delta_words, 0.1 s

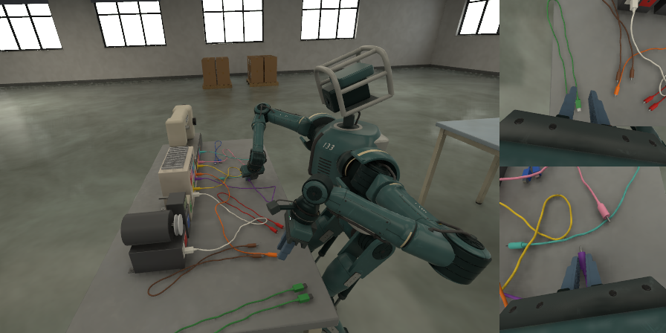R -26 657 1185, -22 79 58, 94 1 34, 12. L 71 514 520, -37 93 1, 6 1 100, 23. Base. Camera 672, -1 45 90, 100 3 0

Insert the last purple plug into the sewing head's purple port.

R left 1 up 7 away 1 tipaway 0 close 12 L right 0 B500500500
